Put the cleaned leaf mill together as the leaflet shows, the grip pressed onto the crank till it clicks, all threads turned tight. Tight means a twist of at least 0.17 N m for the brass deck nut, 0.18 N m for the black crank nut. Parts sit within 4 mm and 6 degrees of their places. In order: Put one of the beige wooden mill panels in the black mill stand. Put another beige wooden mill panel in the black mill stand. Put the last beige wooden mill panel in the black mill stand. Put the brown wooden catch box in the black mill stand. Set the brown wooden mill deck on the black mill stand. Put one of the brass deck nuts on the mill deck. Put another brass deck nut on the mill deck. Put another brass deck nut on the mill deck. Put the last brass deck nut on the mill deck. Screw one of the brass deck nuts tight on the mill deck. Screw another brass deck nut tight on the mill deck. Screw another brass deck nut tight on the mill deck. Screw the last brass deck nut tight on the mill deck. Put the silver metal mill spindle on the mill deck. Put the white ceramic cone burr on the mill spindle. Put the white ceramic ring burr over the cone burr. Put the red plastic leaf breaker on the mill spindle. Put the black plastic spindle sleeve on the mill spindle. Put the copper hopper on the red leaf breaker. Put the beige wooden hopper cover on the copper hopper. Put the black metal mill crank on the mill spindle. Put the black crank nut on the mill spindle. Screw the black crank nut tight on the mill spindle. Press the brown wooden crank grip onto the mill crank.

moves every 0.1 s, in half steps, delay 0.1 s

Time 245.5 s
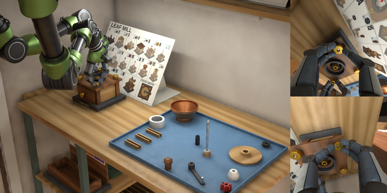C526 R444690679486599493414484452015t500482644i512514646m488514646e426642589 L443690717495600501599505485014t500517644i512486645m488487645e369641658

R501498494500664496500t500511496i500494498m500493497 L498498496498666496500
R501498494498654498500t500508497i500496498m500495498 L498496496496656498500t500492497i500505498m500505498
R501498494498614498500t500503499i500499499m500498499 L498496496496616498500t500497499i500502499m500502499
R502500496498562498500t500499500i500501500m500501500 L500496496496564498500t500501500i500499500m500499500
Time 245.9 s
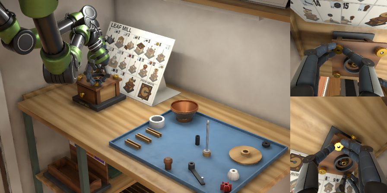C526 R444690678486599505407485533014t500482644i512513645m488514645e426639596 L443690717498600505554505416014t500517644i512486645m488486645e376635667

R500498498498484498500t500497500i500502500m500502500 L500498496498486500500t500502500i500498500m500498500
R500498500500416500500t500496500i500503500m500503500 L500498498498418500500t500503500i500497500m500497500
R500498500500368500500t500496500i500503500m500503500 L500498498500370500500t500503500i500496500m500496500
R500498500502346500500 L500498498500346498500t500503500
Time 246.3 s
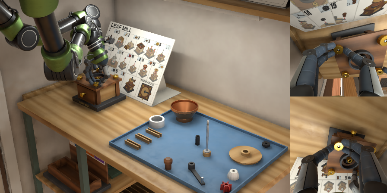C526 R444690679486599503405485526021t500479644i512516645m488517646e426640594 L443690718497600503559504420020t500521645i512483646m488484646e374637665

R500498502502338498500 L502496498500338498500m500498500
R500498502502336498500t500502501i500498501m500498501 L502496498500336498500t500498501i500502501m500502501
R500498502504338498500m500497501 L502498498502338498500m500503501
R500498502504348500500t500503501 L504498498504348496500t500497501i500503501
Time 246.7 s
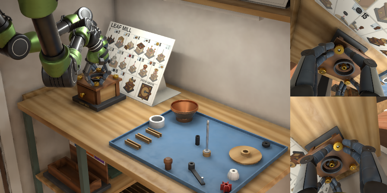C526 R443690679487599490418484445023t500478645i512517646m488518646e426642588 L442690718495600499600505493023t500522645i512481646m488482646e368642656

R500498502504386500500t500501500i500501500m500500499 L504498498504386496500t500499500i500500499m500500499
R502498502504438500500t500505498i500498499m500497499 L504496498504438496500t500495498i500502499m500502499
R502498498502516500500t500512496i500491497m500491497 L500496498502516498500t500488495i500509497m500508497
R502500496502584500500 L500498496502584500500t500487495i500510497m500510497
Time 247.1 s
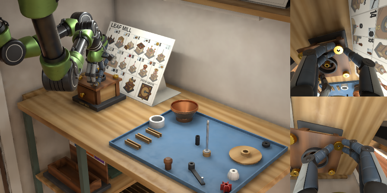C526 R444690679494599486461485409018t500481645i512516646m488516646e427643586 L443690718497600498588504548018t500519645i512483646m488484646e366644652

R502500496500632500500t500506498i500495499m500494498 L500498496500632500500t500491497i500508498m500507498
R501500494500654498500t500506498 L500498496500656500500t500490497i500507498m500506498
R501498494500662498500t500508497i500496499m500494498 L500498496500664498500t500489496m500507498
R501498494500664496500t500509497i500495498 L500498496500668498500
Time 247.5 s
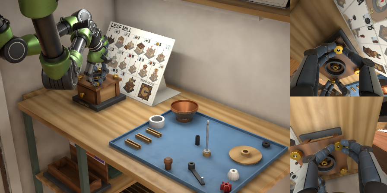C526 R444690679486599493414484452014t500482644i512513645m488514646e426642589 L443690717495600501599505485014t500518644i512486646m488487645e369641658

R501498494500664496500t500511496i500494498m500493497 L500496496498666496500
R501498494500654496500t500508497i500495498m500494498 L500496496496656498500t500492497i500505498m500505498
R501498494498616496500t500503499i500499499m500498499 L500496496496616498500t500497499i500502499m500502499
R502500496498562498500t500499500i500501500m500501500 L500496496496564498500t500501500i500499500m500499500
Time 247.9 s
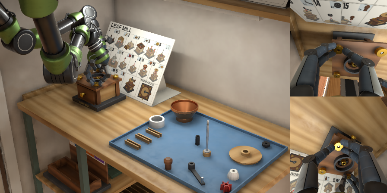C526 R444690678486599505407485533014t500482644i512513645m488513645e426639596 L443690717498600505554505416014t500517644i512486646m488487646e376635667

R502500498498484500500t500497500i500502500m500502500 L500498496498486498500t500502500i500498500m500498500
R500500500500416500500t500496500i500503500m500503500 L500498498498418500500t500503500i500497500m500497500
R500498500500368500500t500496500i500504500m500504500 L500498498500370500500t500504500i500496500m500497500
R500498500502346500500t500498500 L500498498500348500500i500497500m500497500
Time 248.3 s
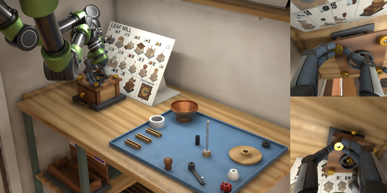C526 R444690679486599503405485526020t500479644i512516645m488517646e426640594 L443690718497600503560504420020t500521644i512483646m488484646e374637665

R500496502502338498500i500505500m500504500 L502496496500338498500t500502500m500498500
R502498502502336498500t500502501i500498501m500498501 L502496496500336498500t500498501i500503501m500502501
R500498502504338498500 L502498498502338496500
R500498502504348500500t500503501i500497501 L504498500504348496500t500497501
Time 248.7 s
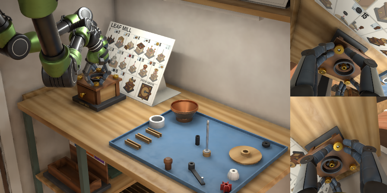C526 R443690679487599491418484445024t500478645i512518646m488519646e426643588 L442690717495600500600505493023t500522645i512482646m488483646e367642656

R500498502504386500500t500501500i500501500m500500499 L504498500504386496500t500499500i500500499m500500499
R500496502504438500500t500504498i500499499m500498499 L504496500504438496500t500496498i500503498m500503498
R502498498502516500500t500511496i500492497m500492497 L500496498502516498500t500490496i500508497m500508497
R502500496502584500500t500513495i500490497m500490497 L500498496502584500500t500487495i500511497m500510497
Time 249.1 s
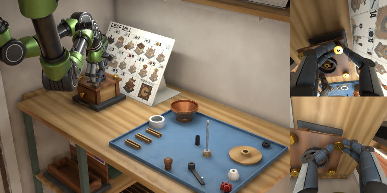C526 R444690679494599487461485409019t500481645i512516646m488516646e427643586 L443690718497600498588504548018t500519644i512484646m488485646e366644652

R501500494500632500500 L500498496500632502500t500491497i500508498m500508498
R501500494500654498500 L500498496500654500500t500493498i500505499m500505499
R501500494500664498500i500495498 L500498496500664498500t500492498i500505499m500505499
R501500494500666496500m500494498 L500498496498666496500t500491497i500507498m500506498
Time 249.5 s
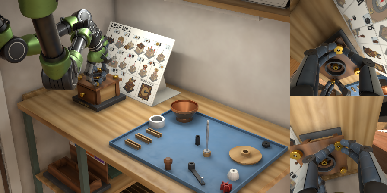C526 R444690679486599493414484451013t500483644i512513645m488513645e426642589 L443690717495600501599505485014t500518644i512486646m488487646e369641658

R501500492500664496500 L499498494498666498500t500489496i500508497m500508497
R501498492498654496500 L499496494496654498500
R501498494498612496500 L499496494496614498500
R501498494498566498500 Lt500490497
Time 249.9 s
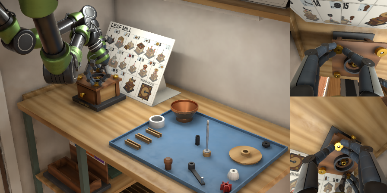C526 R444690678487599506409485539013t500483644i512513645m488513645e426639596 L443690717498600504548505412014t500517644i512486646m488487646e376635667

hold
R500498496
Lt500494498i500505498m500505498
hold
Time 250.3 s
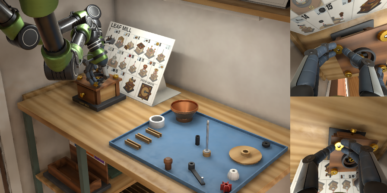C526 R444690678488599507415486550013t500483644i512513645m488513645e426638597 L443690717499600503536503407014t500517644i512486646m488486646e378634668

Rt500507498i500495499m500495499 Lt500495498i500505498
R500500496500504500500t500502500i500498500m500498500 L500498496500504500500t500498499i500502499m500502499
R500500496500498500500t500499500i500501500m500501500 L500498496500498500500t500501500i500499500m500499500
R500500498500456500500t500498500i500502500m500502500 L500498498500456500500t500502500i500498500m500498500
R500500500500406500500t500497500i500504500m500503500 L500498498502406500500t500503500i500497500m500497500
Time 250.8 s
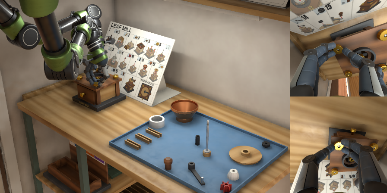C526 R444690678488599507415486550016t500482644i512514646m488515646e426639597 L443690717499600503536503407017t500518644i512484646m488484646e377634668

R500500500500366500500t500497500m500503500 L500498500500366500500t500504500i500497500m500497500
R500498500500346498500 L500498498500346500500t500504500i500497500m500497500
R500498502502338498500 L502498498500338498500
R500498502504336498500t500502501i500498501m500498501 L502498498502336498500t500498501i500504500m500503500
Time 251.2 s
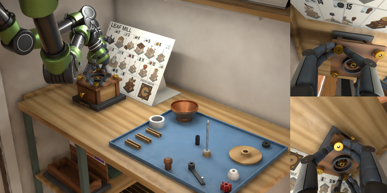C526 R444690678485599497402485485022t500478644i512518646m488518646e426641591 L443690718495600502587505450024t500522644i512481646m488481646e370640660

R500498502504338500500 L502498498502338498500
R500498502504348500500t500499500i500501500m500501500 L504496500504348496500
R500498502504386500500t500503499i500499499m500499499 L504496500504386496500t500499500i500500499m500499500
R500498502504438500500t500508497i500495498m500496498 L504496500504438496500t500496498i500502499m500502499
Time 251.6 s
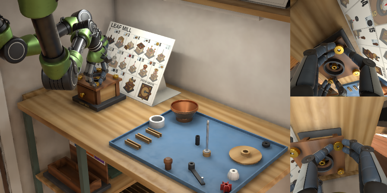C526 R444690679492599487447484417021t500478645i512517646m488517646e427643586 L443690717495600498594505533019t500521645i512484646m488484646e366643653

R502498498502516500500t500513496i500490497m500490497 L500498498502516498500t500490497i500508498m500508498
R502498496500584500500t500509497i500493498m500492498 L500498496502584500500t500488496i500510497m500510497
R501498494500632500500 L500498496500632500500t500494498i500507498m500505499
R501498494500654498500t500509497i500495498 L500498496500654500500t500493498
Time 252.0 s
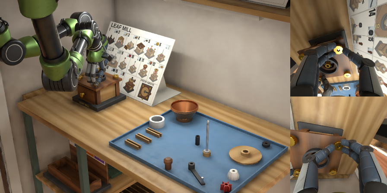C526 R444690679491599488441485421014t500482644i512513645m488513645e426643587 L443690718496600499597504526014t500518644i512486646m488487645e367643654

R501498494500664498500i500494498m500494498 L499498494500664498500t500492497i500506498m500504498
R501498494500666496500t500510496 L499498494500666498500t500491497i500507498m500506498
R501498492500664496500 L499496494498664498500t500489496i500508497m500507498
R501498492498654496500t500508498i500496499m500495499 L500496496496654498500t500492498i500506498m500505499
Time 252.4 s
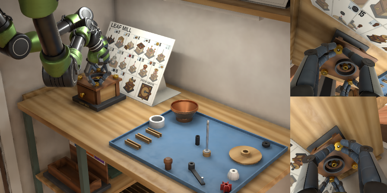C526 R444690679484599499401484493014t500482644i512513645m488513645e426640593 L443690717496600504582506444014t500518644i512486646m488487645e373638663

R501498494498616496500t500502500i500499500m500498500 L500496496496614498500t500498499i500502499m500502499
R499498494498564498500t500499500i500501500m500501500 L500496496496562498500t500501500i500499500m500499500
R500500498498484498500t500498500i500502500m500502500 L500498496498484498500t500503500i500498500m500498500
R500500500500416500500t500496500i500503500m500503500 L502498498500416500500t500504500i500497500m500497500
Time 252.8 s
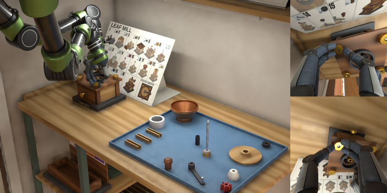C526 R444690678488599507413486548016t500481644i512514645m488514646e426639597 L443690717499600504539504408017t500519644i512484646m488485646e377635668

R500500500500368500500i500503500m500503500 L502498498500368500500t500504500i500497500m500496500
R500498500500346500500t500497500 L502498498500346500500
R500498500502338498500t500499500 L502496498500338498500t500501500i500496500m500496500
R502496502502336498500t500502501i500499501m500498501 L502496498500336498500t500498501i500503500m500503501
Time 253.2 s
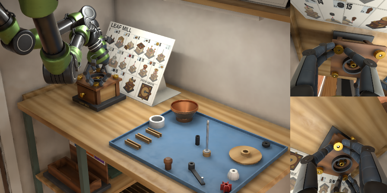C526 R443690679485599497402484485023t500477645i512517645m488517646e426641591 L443690718495600502587505450024t500523644i512482646m488482646e370640660

R502498502504338498500 L502496498502338496500
R500498502504348500500t500500501 L504496498504348496500t500497501
R500498502504386500500t500502499m500500499 L504496500504386496500t500499500i500499500m500500499
R500498502504438500500t500509497i500494498m500494498 L504496500504438496500t500496498i500502499m500502498
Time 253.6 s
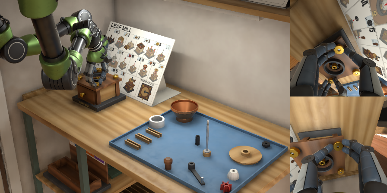C526 R443690679492599487447484417021t500478646i512516646m488516647e427643586 L443690717495600498594505532020t500521646i512484646m488484647e366643653

R502498498502516500500t500513496i500491497m500491497 L502498498502516498500t500490496i500508497m500508497
R502500496502584500500t500510497i500493498m500492498 L500500496502584500500t500487496i500511497m500510497
R501498494500632500500t500506498m500494498 L500498496502632500500t500493498i500507498m500506499
R503500494500654498500i500496499 L500498496500654498500m500504499
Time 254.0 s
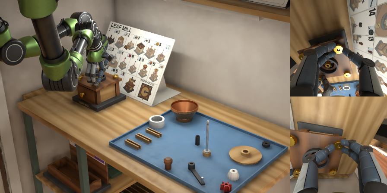C526 R444690679491599488441485421014t500482644i512513646m488513646e426643587 L443690717496600499597505526014t500518644i512486646m488487645e367643654

R503500494500664498500t500508497i500495498m500494498 L500498496500662498500t500492497i500506498m500505498
R501498494500666496500t500510497i500495498 L500498496498666498500t500491497i500507498m500506498
R501498494500664496500t500511496i500494498m500493498 L500498496498664498500t500489496i500508497
R501498494498654496500t500508497i500495498m500495498 L500496496498654498500t500492497i500506498m500505498
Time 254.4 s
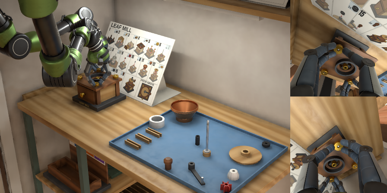C526 R444690679485599499401485493014t500482644i512513645m488513646e426640593 L443690717496600503583505444014t500518644i512486646m488487645e373638663

R501498494498614498500t500503499i500499499m500498499 L500496496496616498500t500498499i500502499m500502499
R501500494498562498500t500499500i500501500m500501500 L500496496496564498500t500501500i500499500m500499500
R502500498500484498500t500497500i500502500m500502500 L500498496498484500500t500503500i500498500m500498500
R500498500500416500500t500496500i500503500m500503500 L502498498500416500500t500504500i500497500m500497500
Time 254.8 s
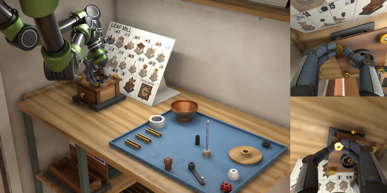C526 R444690678487599507413486548016t500481644i512514645m488515646e426639597 L443690717499600504539504408017t500519644i512484646m488486646e377635668

R500498500500368500500t500496500i500504500m500503500 L502498498500368500500t500504500i500497500m500497500
R500498500500346500500m500503500 L502498498500346500500i500497500
R500498500502338498500t500500501i500505500m500505500 L500496496500338498500t500500501i500496500m500496500
R502498502504336498500t500502501i500498501m500498501 L500498498500336498500i500503501m500502501
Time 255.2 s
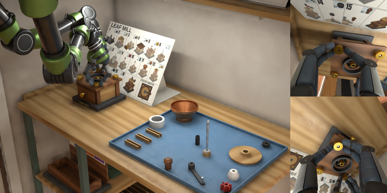C526 R443690679485599495405484475024t500477645i512518646m488518646e426641591 L443690717495600502592505460024t500523644i512481646m488482646e370640660

R500498502504338498500t500503501 L502498498502338496500t500497501
R500498504504348500500t500501501i500497501 L504498500502348496500t500496501
R500498502504386500500t500502499i500501499m500500499 L504496500504386496500t500499500i500501499m500500499
R500498502504438500500t500506498i500499499m500498499 L502496500504438496500t500496498i500503498m500502498
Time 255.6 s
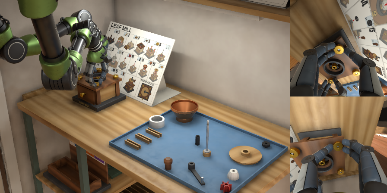C526 R443690679492599487447484417021t500478646i512516647m488516647e427643586 L443690717495600498594505533019t500520646i512484647m488484647e366643653

R502498498502516500500t500513496i500492497m500492497 L500498498502516498500t500489496i500509497m500509497
R502498496502584500500t500513496i500490498m500490497 L500498496502584500500t500489496i500510497
R501498494500632500500t500509497i500493499m500492498 L500498496502632500500t500492498i500508498m500506499
R503500494500654498500t500510496i500495498m500493498 L500498496500654500500i500506498
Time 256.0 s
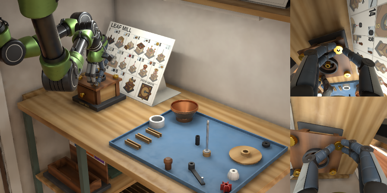C526 R444690679491599488441485421014t500483645i512513645m488513646e426643587 L443690717496600499597504526014t500518644i512486646m488487645e367643654

R501500494500664498500t500511496i500494498 L499498494500664498500t500491497i500506498m500506498
R501498494500666496500 L500498496498666498500t500490496i500507497m500507498
R501498492500666496500i500495498 L499498494498664498500t500488496i500508497
R501498492498654496500 L500496496496654498500t500489496m500508497
